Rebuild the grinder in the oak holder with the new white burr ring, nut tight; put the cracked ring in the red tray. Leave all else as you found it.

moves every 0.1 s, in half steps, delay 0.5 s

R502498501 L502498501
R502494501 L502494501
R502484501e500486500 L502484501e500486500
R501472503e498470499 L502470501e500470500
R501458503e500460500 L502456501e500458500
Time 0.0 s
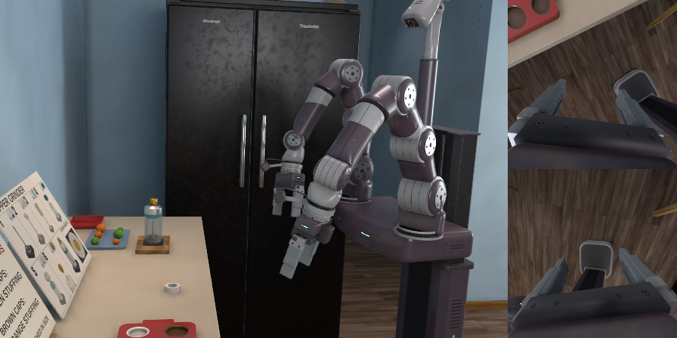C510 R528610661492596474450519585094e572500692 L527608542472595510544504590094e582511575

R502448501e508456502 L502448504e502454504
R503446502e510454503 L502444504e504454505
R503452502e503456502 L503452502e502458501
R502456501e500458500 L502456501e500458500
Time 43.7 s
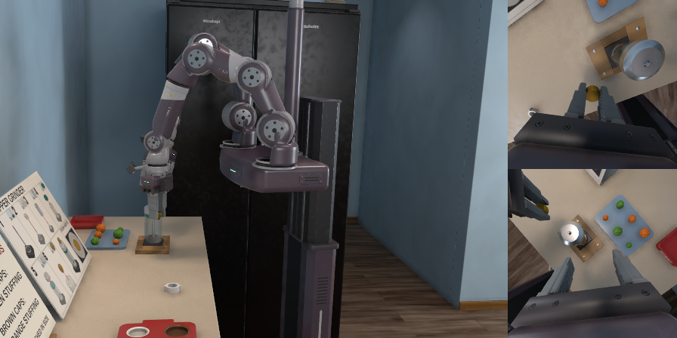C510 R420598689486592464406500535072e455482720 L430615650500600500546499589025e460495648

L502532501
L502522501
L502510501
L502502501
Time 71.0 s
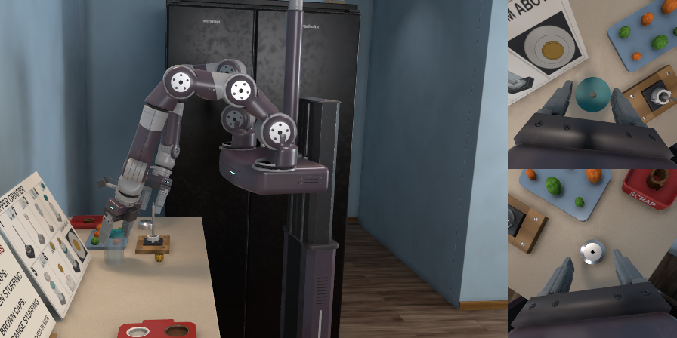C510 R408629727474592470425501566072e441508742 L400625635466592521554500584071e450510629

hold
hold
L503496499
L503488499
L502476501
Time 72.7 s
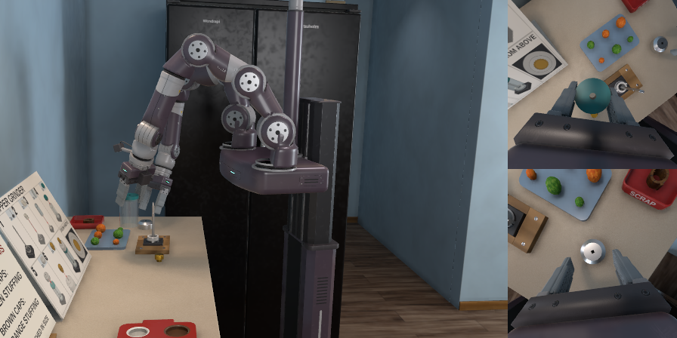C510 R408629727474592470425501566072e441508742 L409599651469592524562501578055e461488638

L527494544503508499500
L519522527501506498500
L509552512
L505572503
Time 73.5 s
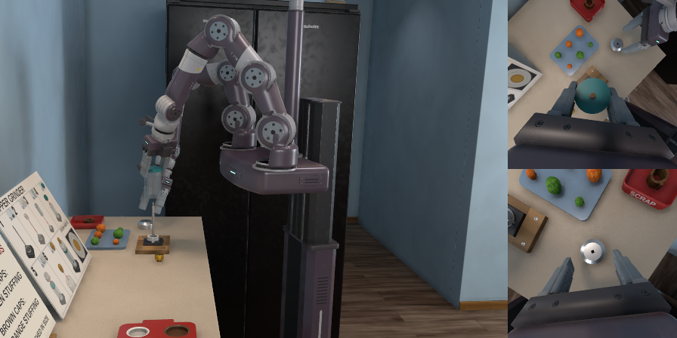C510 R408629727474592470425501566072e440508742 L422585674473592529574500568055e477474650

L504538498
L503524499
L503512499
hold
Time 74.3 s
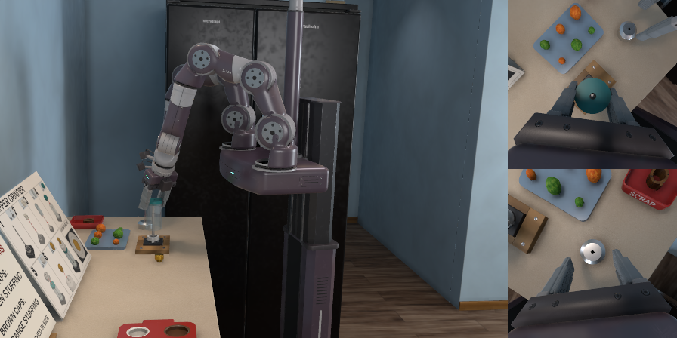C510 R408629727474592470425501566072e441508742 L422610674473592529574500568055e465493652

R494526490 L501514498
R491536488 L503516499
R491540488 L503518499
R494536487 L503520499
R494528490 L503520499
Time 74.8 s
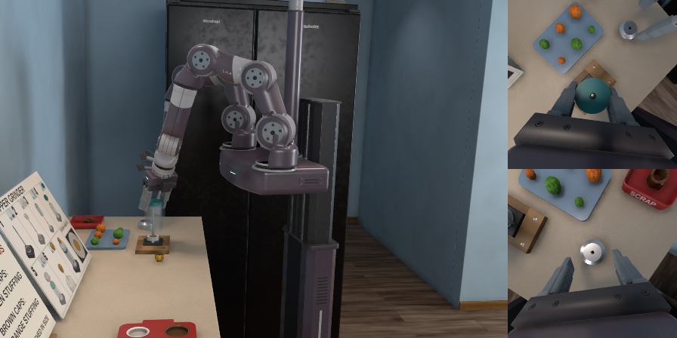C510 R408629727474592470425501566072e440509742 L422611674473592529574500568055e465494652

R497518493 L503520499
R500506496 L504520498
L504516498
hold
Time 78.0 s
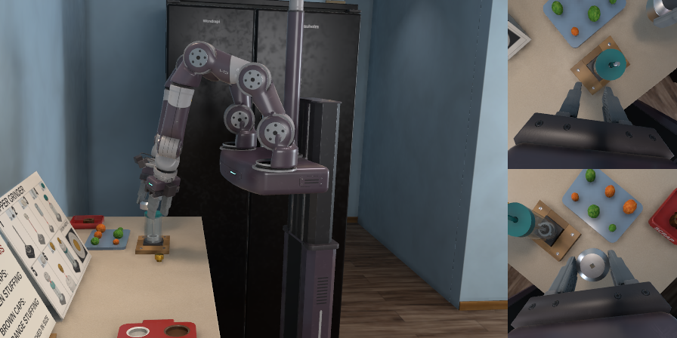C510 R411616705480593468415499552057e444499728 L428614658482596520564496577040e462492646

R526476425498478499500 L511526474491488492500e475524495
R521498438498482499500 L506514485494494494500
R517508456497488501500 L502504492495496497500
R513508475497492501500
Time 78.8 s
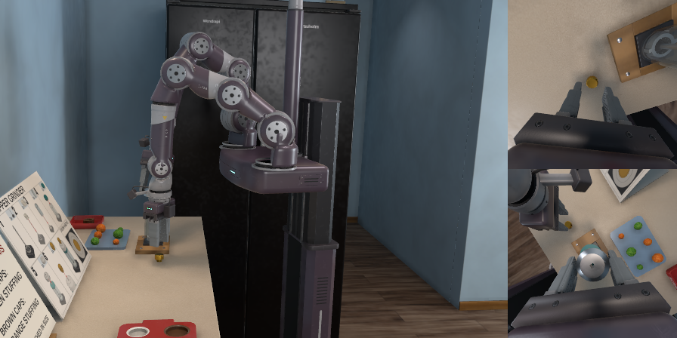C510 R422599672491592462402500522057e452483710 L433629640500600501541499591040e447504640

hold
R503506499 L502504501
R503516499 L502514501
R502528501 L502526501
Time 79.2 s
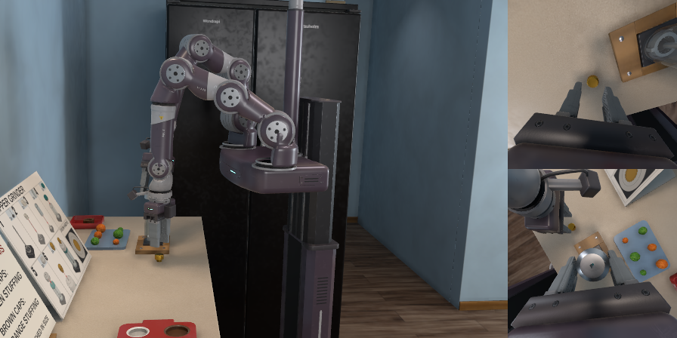C510 R423600671492592461402500520057e452484709 L434630640499600500541500591040e447504641

R500534500 L503536499
R502534501500502500500 L503540499
R502532501 L502538501
R502526501 L503528499
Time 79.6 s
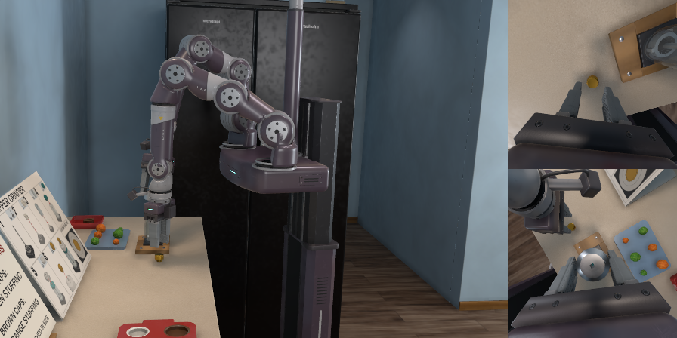C510 R423601671492592461402500520057e451484709 L434630640499600500541500591040e447504641

R503518502 L503518499
hold
hold
L502498501
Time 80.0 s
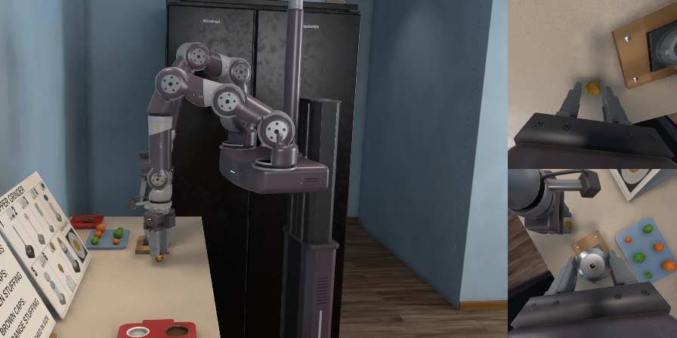C510 R423609671492592461402500521057e449491708 L434638640500600500541500591040e444511641

hold
hold
hold
hold
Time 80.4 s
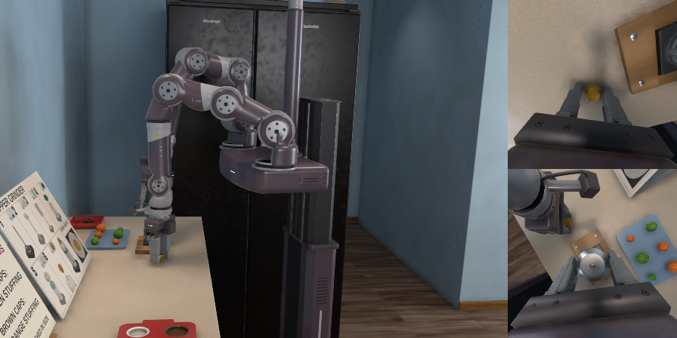C510 R423612671492592461402500521057e449494707 L434642640499600500541500591040e442515641

hold
R503500499 L499498502
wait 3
R503500499500500500515 L503498499500500500473
hold
hold
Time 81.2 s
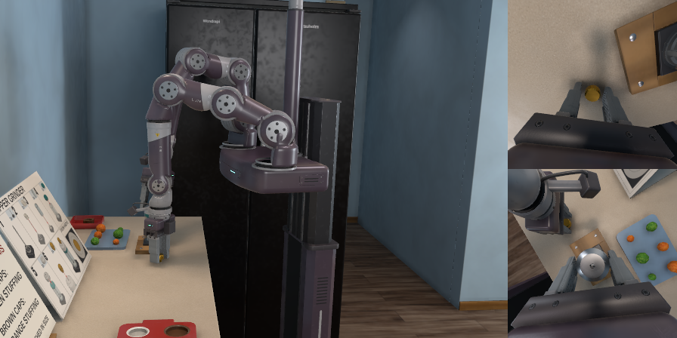C510 R423612671492592461402500521057e449494707 L433642640499600500541500591040e442515641

R502498501
R502492504 L502494501
R503484507 L502486501
R504470516 L501470503
R504452528500502500500 L501452505
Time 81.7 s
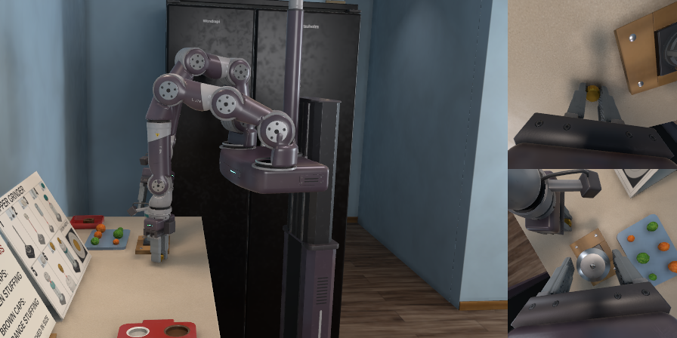C510 R423613671492592461402500521072e448495707 L434642640500600500541500591025e442515641

R497452547500510500500 L499434513500504500500
R488466570500520500500 L495420525500506500500
R476480591502528501500 L490410536500508500500
R471488604502532501500 L488408544498508499500
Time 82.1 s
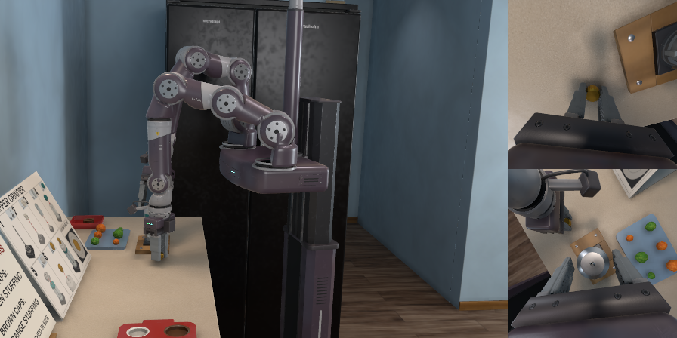C510 R423610672492592461402500521072e449493708 L433640640500600500541500591025e442514641

R468492609499536502500 L487410548499510497500
R467494611499538502500 L484414554501510498500
R469494603499536502500 L481424563501510498500
R473496589499530502500 L476440574500510500500
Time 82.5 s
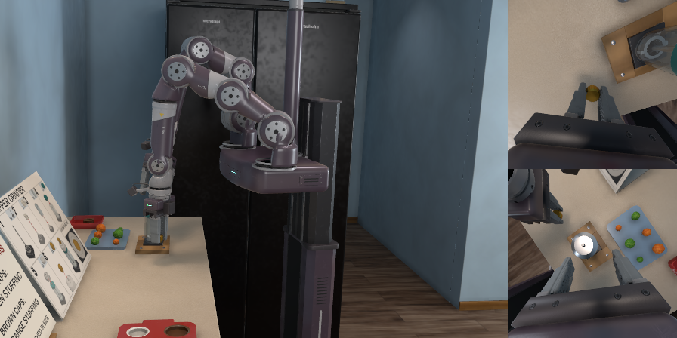C510 R421602683488592462405500531072e452485715 L432625644499600500544500590025e448502643

R478496568499524502500 L477460577500510500500
R487496546500516500500 L480480569503508499500
R495498525502508501500 L484492554503506499500
L491498534
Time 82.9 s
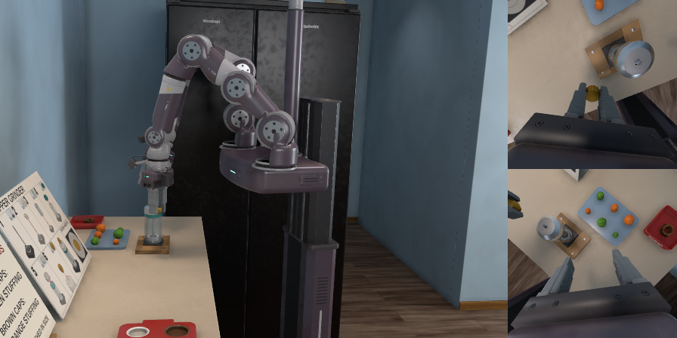C510 R413600706478591465416500554072e452483728 L429607655499600500550501587025e458488650

L497498517
hold
hold
L503500499
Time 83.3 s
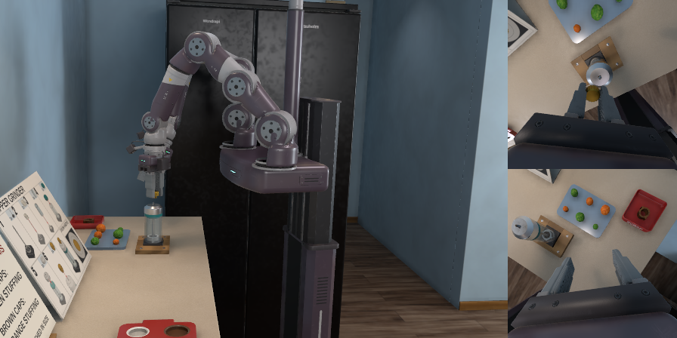C510 R409600719473591467425501566072e451483735 L424600670500600500556500583025e462485658

hold
hold
hold
hold
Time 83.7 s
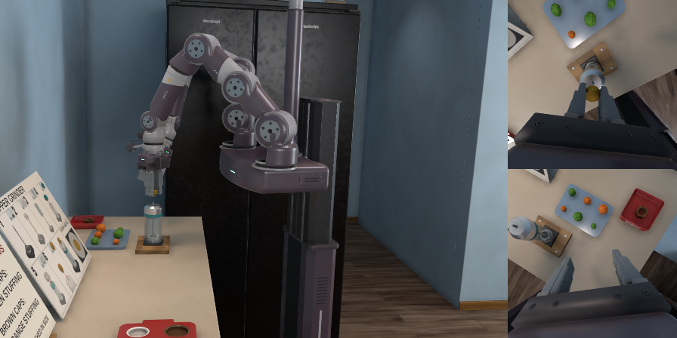C510 R409600720472591468425500566072e452483736 L423600673500600500556500583025e462486661

L504498498
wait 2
L502506497
L502512497
L503518499
L503522499
L503520499
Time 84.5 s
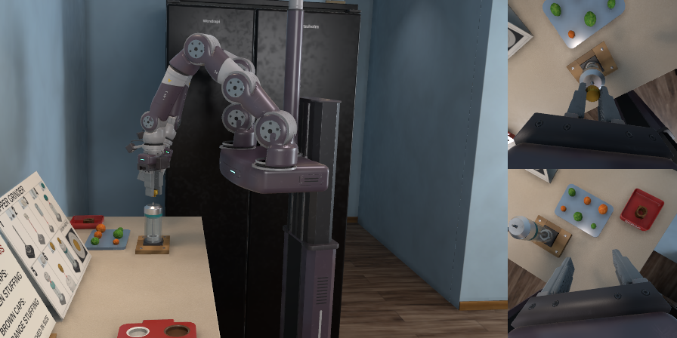C510 R408600720472591468425500566072e452483736 L423600673500600500556500583025e462486661

L501516498500508500500
L501508498500546500500
L503502499502586501500
R501498498 L503500499502606501500
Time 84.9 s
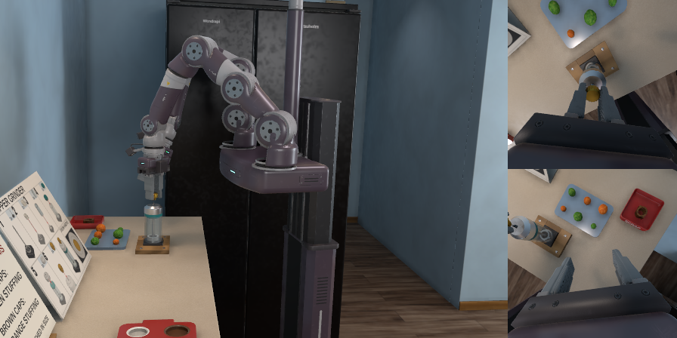C510 R408600720472591468425500566072e452483736 L423603673500600500556500583025e460488661

L503500499500612500500
L503500499500612500500
L503500499500610500500
L503500499500612500500
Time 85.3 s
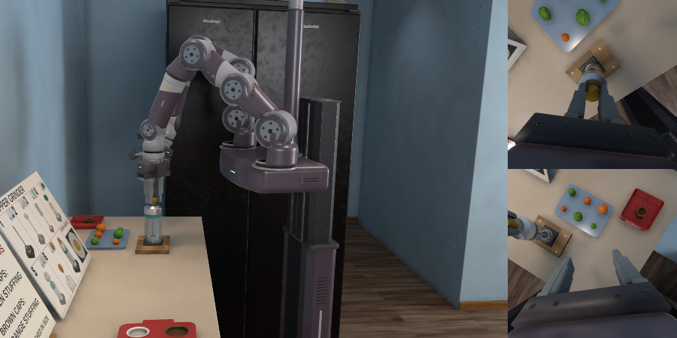C510 R409600720472591468425500566072e452483736 L423606673500600500573500568025e459490662

L503500499500612500500
L503500499500612500500
L504500500500612500500
L505500499500610500500
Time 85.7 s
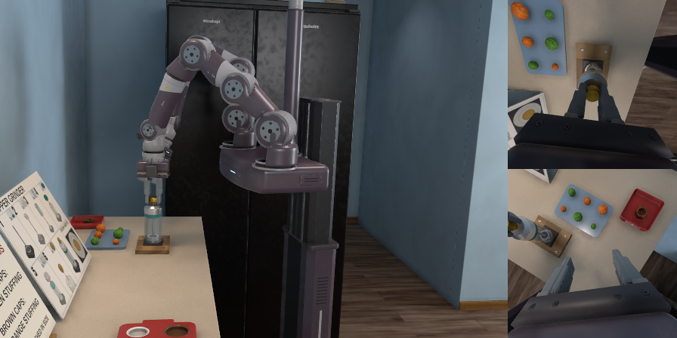C510 R408600720472591468425500566072e451483736 L423606673500600500599500484025e459490662

L505500499500610500500
L504502498500612500500
L504502498500612500500
L504500498500610500500
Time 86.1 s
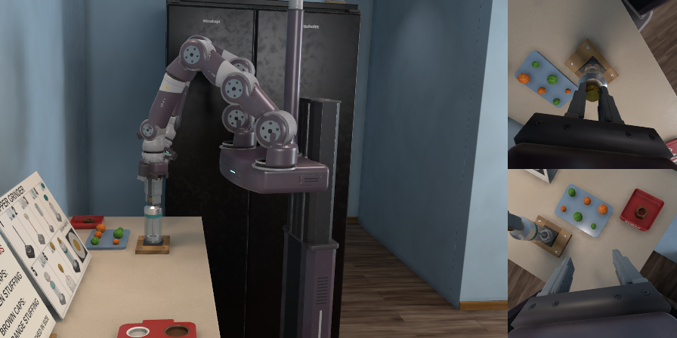C510 R408600720472591468425500566072e451483736 L423606673500600500563500423025e459490662

L504500498500610500500
L504500498500612500500
L504500498500610500500
L504502498500610500500
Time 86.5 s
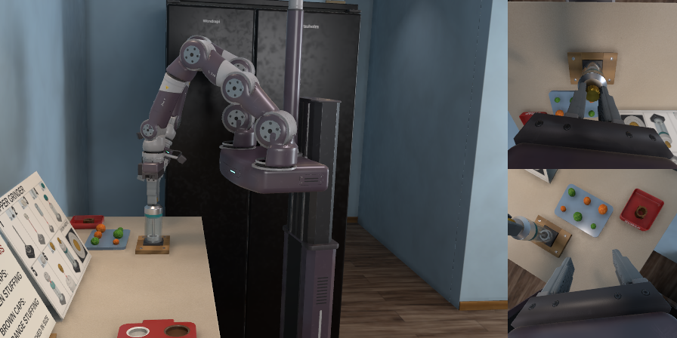C510 R408600720472591468425500566072e452483736 L423606674500600500487500401025e459490662

L504502498500612500500
L504500498500612500500
L504500498500610500500
L504500498500610500500
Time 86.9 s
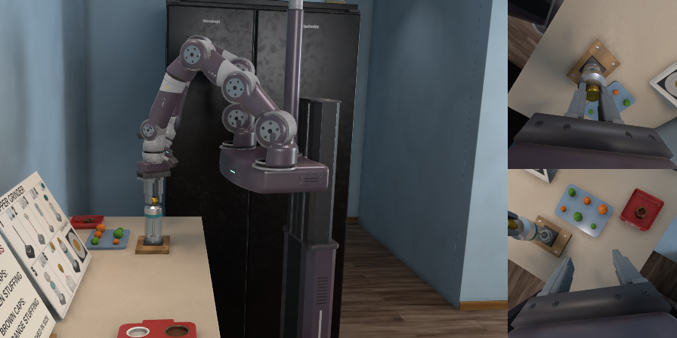C510 R408600720472591468425500566072e452483736 L423606674500600500419500442025e459490662

L504500498500612500500
L502500497500612500500
L502500497500610500500
L502500497499610502500
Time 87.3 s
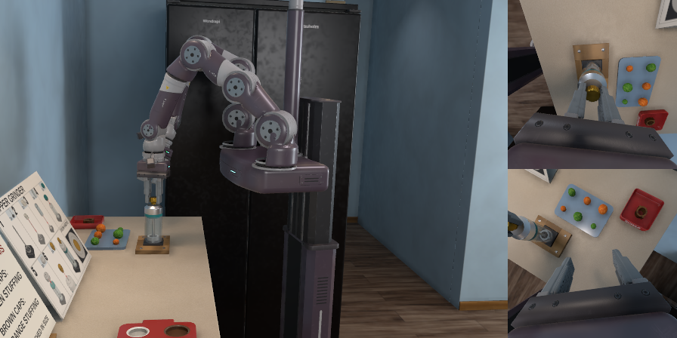C510 R408600720472591468425500566072e451483736 L423606674500600500402500519025e459490662

L502500497499604502500
L502500497500566500500
hold
hold
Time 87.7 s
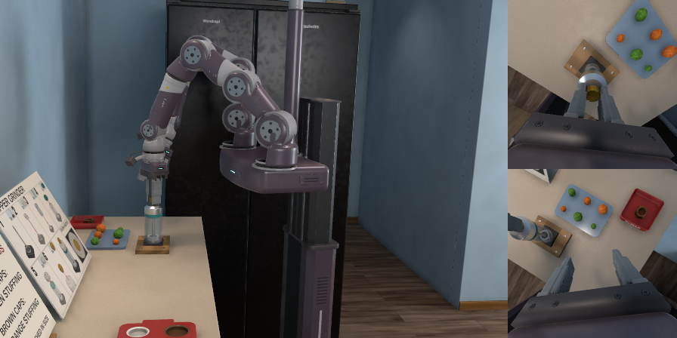C510 R408600720472591468425500566072e451483736 L423606674500600501456499590025e459490661

L501500498499500502500
hold
hold
L501500498500500500510
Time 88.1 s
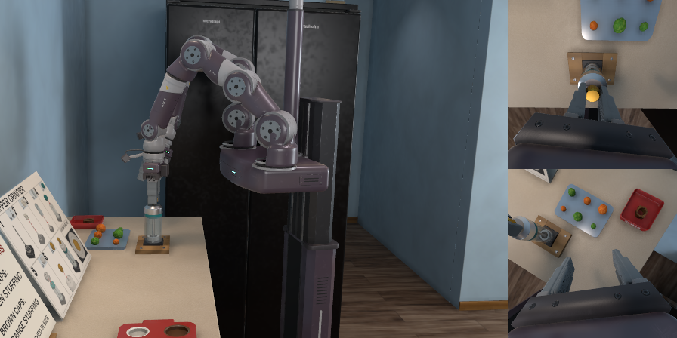C510 R408600720472591468425500566072e451483736 L423606673500600501504499600025e459490661

hold
hold
hold
L503498499500492500500
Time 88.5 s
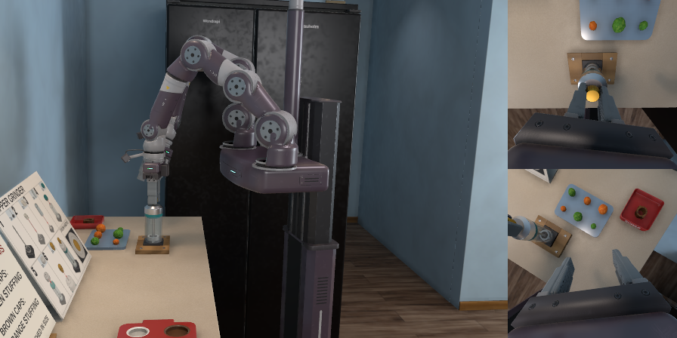C510 R408600720472591468425500566072e451483736 L423606673500600500504500600025e459490662

L504498498500454500500
R503498499 L504500498500412500500
L503498499500392500500
L503498499500390500500
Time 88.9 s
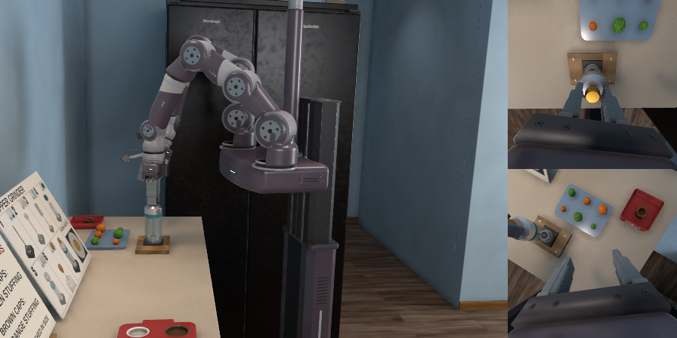C510 R408600720472591468425500566072e451483736 L423607673500600500504500600035e459491661

L503498499500390500500
L503498499500388500500
L503498499500388500500
L503498499500390500500
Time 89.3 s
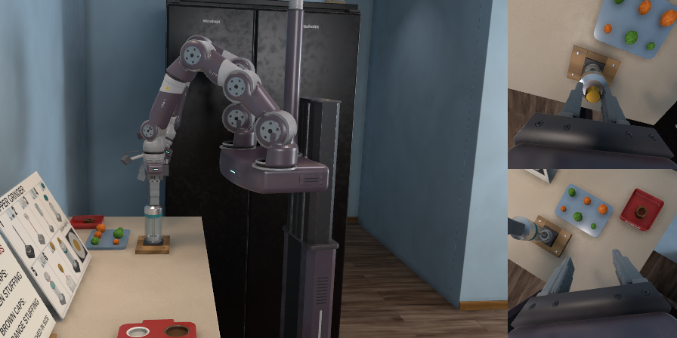C510 R408600720472591468425500566072e452483736 L423607673500600500462500593035e459491661

L501498498500390500500
L501498498500390500500
L503498499500390500500
L503498499500388500500
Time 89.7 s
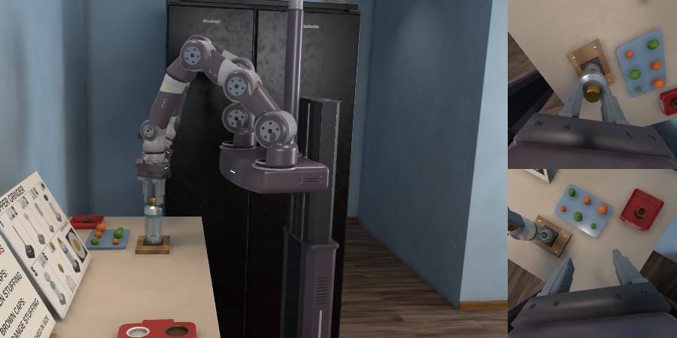C510 R408600720472591468425500566072e451483736 L423607673500600500407500536035e459491661

L503498499500388500500
L503498499500388500500
L503498499500390500500
L504498498500390500500
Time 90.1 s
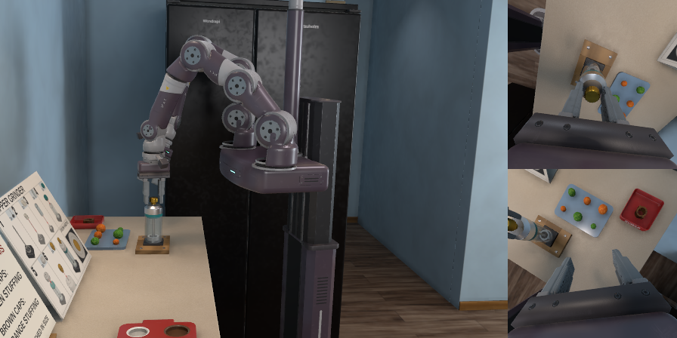C510 R408600720472591468425500566072e451483736 L423606673500600500410500457035e459491661

L504498498500390500500
L503498499502390501500
L501498498502390501500
L501498498500388500500
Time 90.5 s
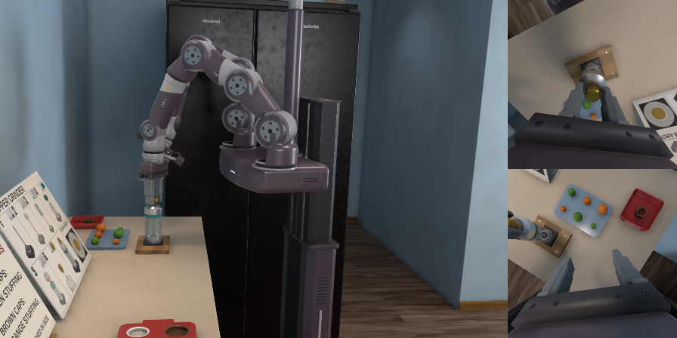C510 R408600720472591468425500566072e452483736 L423606673500600500471500404035e459491662

L503498499500388500500
L503498499500390500500
L503498499500390500500
L504498498500388500500
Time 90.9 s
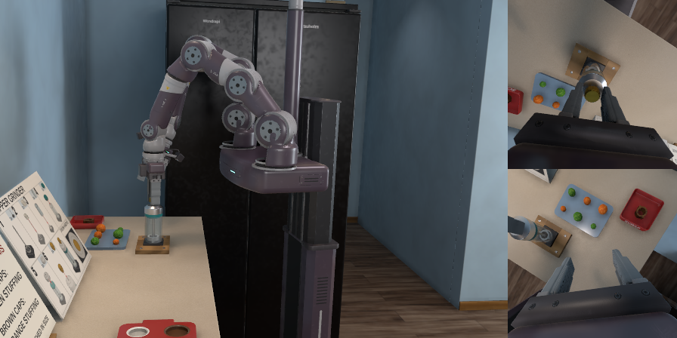C510 R408600720472591468425500566072e451483736 L423606673500600500549500413035e460491661

L504498498500390500500
L503498499500390500500
L501498498499390502500
L501498498499396502500
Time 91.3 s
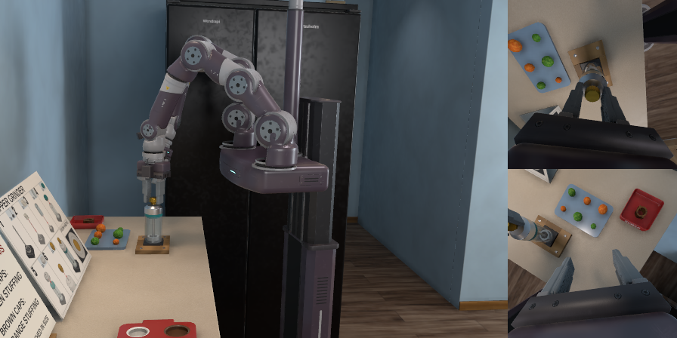C510 R408600720472591468425500566072e451483736 L423606673500600500597500477035e460491661

L503498499502434501500
L503500499500476500500
Le493494503
L503498499
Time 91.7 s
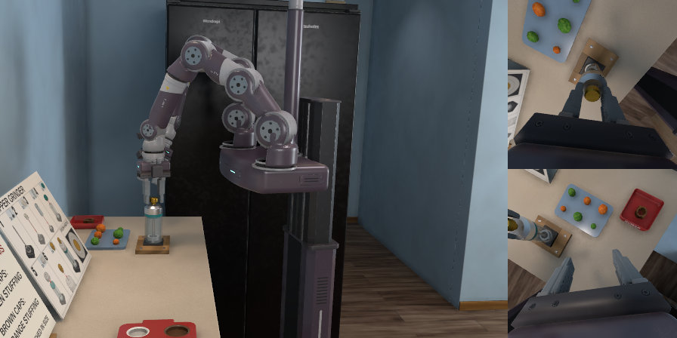C510 R408600720472591468425500566072e451483736 L423606673500600500584500555035e460491661

hold
L504498498502508501478
L504498498502546501500
L503498499500586500500
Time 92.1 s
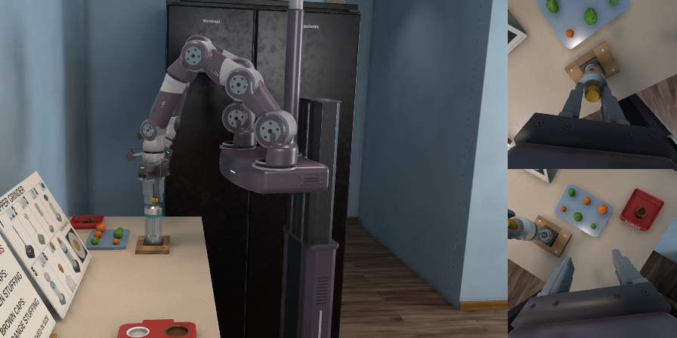C510 R408600720472591468425500566072e451483736 L423606673500600500556500583035e459491662

L503498499500606500500
L504498498500610500500
L504498498500610500500
L503498499500610500500
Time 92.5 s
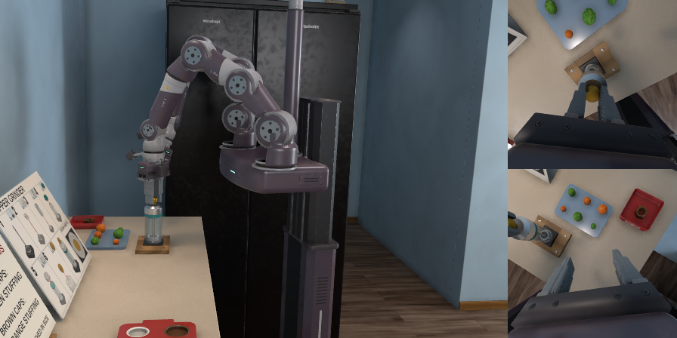C510 R408600720472591468425500566072e451483736 L423606673500600500561500579025e460491661

L503498499500612500500
L501498498500612500500
L501498498500612500500
L501498498500610500500
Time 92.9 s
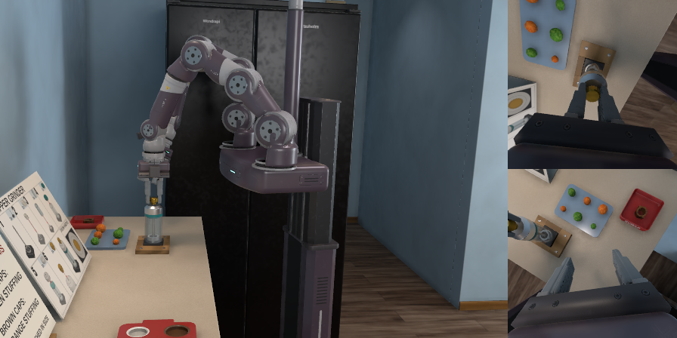C510 R408600720472591468425500566072e452483736 L423606673500600500600500505025e460491661

L501498498500610500500
L503498499500610500500
L504498498500612500500
L503498499500610500500
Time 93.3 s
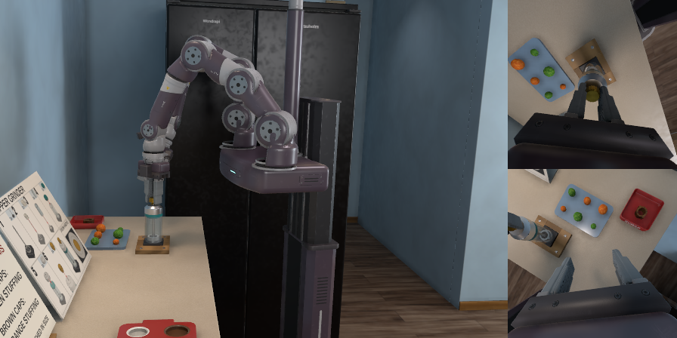C510 R408600720472591468425500566072e452483736 L423606673500600500578500437025e460491661

L503498499500610500500
L503498499500610500500
L504498498500612500500
L503498499500612500500
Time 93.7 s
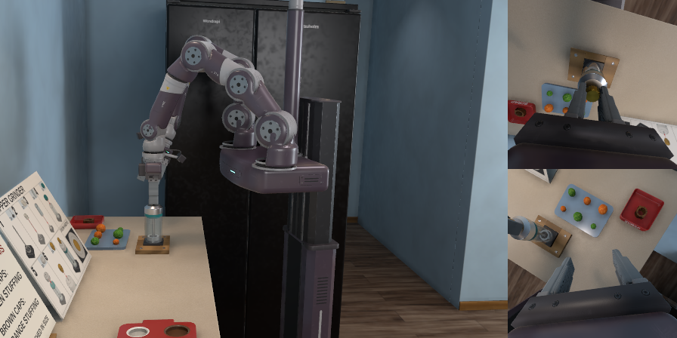C510 R408600720472591468425500566072e451483736 L423606673500600500508500400025e460491661

L503498499500610500500
L503498499500610500500
L503498499500612500500
L503498499500612500500
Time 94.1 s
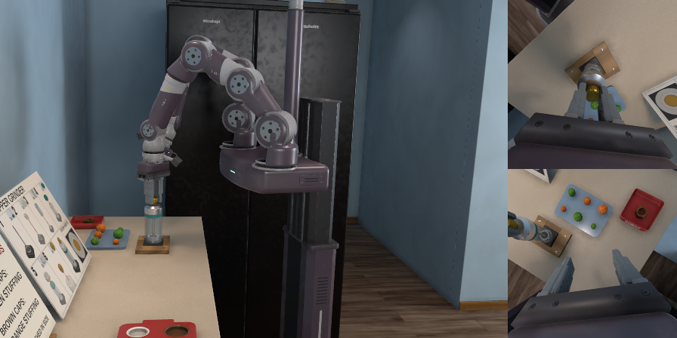C510 R408600720472591468425500566072e451483736 L423606673500600500433500426025e460491661

L503498499500610500500
L503498499500610500500
L503498499500610500500
L503498499500612500500
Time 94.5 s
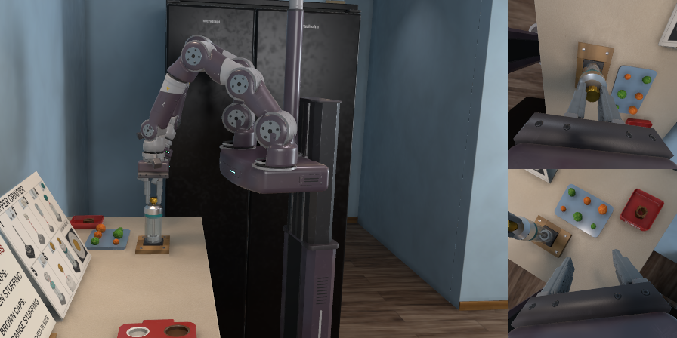C510 R408600720472591468425500566072e451483736 L423606673500600500400500498025e460491661

L503498499500612500500
L504498498500604500510
L504498498500564500500
L503500499500524500500
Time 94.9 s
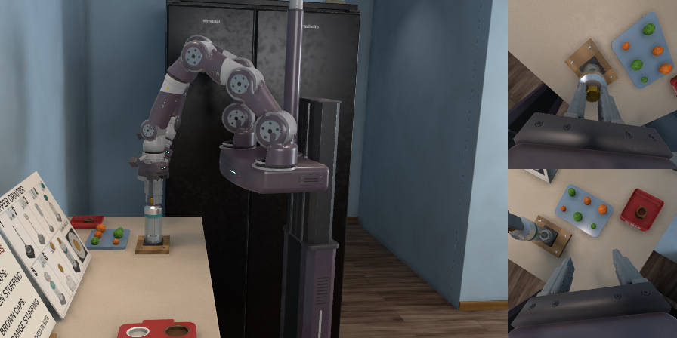C510 R408600720472591468425500566072e452483736 L423606673500600500430500572025e460491661

hold
hold
hold
L504498498500454500500
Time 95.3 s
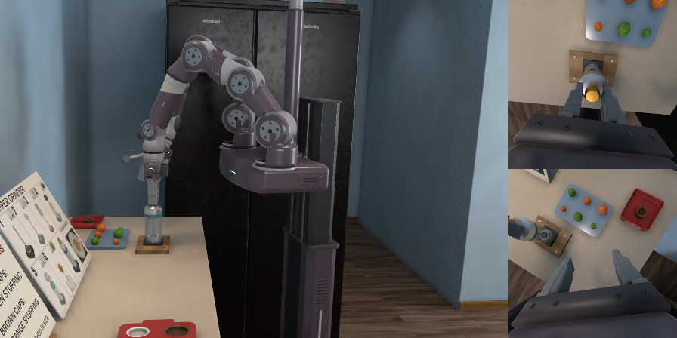C510 R408600720472591468425500566072e452483736 L423606673500600500502500600035e460491661

L504498498500410500500
L501498498500390500500
L501498498500388500500
L503498499500390500500
L503498499500390500500
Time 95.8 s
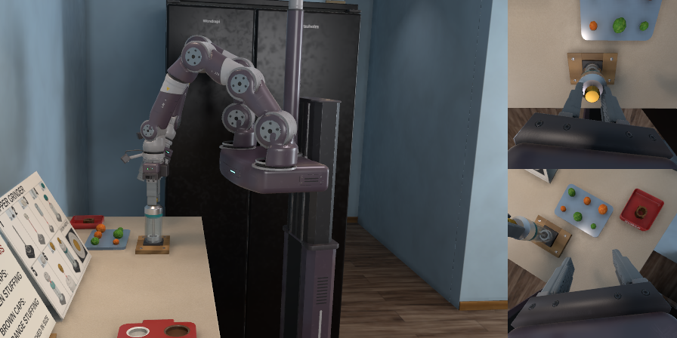C510 R408600720472591468425500566072e451483736 L423607674500600500503500600035e460491661

L504498498500388500500
L504498498500390500500
L503498499500390500500
L503498499500390500500
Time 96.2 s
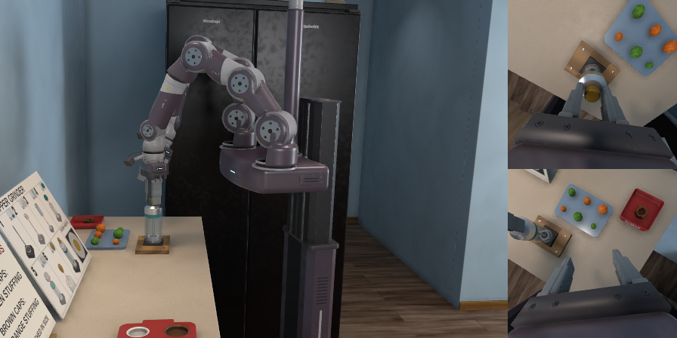C510 R408600720472591468425500566072e451483736 L423606673500600500436500577035e460492661

L503498499500388500500
L501498498500388500500
L501498498500390500500
L503498499500390500500
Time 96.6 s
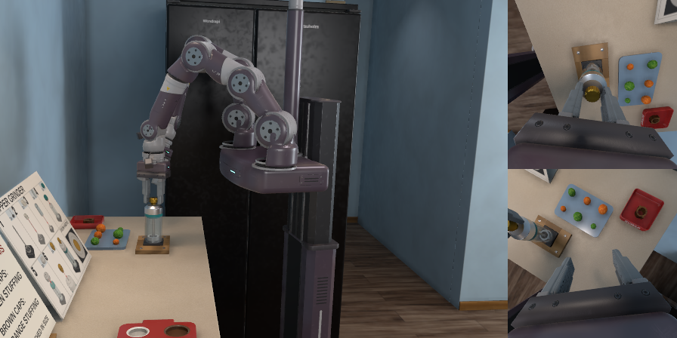C510 R408600720472591468425500566072e451483736 L423606673500600500400500506035e460491661

L503498499500390500500
L503498499500388500500
L503500499500390500500
L503500499500390500500
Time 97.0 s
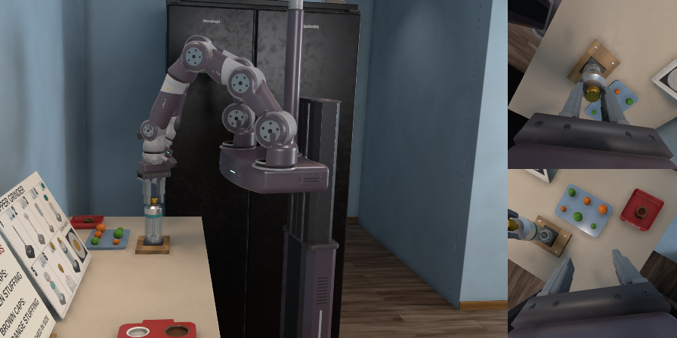C510 R408600720472591468425500566072e451483736 L423606673500600500428500431035e460492661

L504498498500390500500
L504498498502388501500
L503498499502388501500
L503498499500390500500
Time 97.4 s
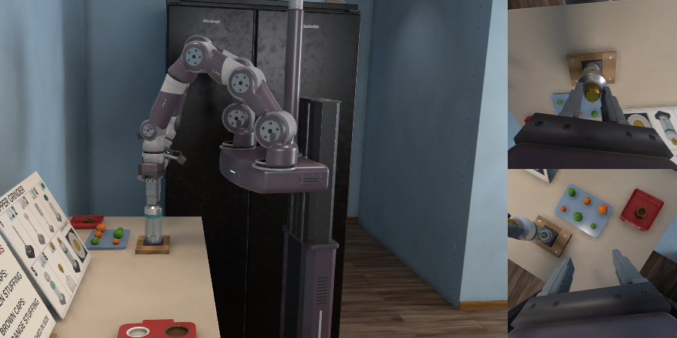C510 R408600720472591468425500566072e451483736 L423606673500600500500500400035e460492661

L501498498500390500500
L503500499500390500500
L503498499500388500500
L504498498500388500500
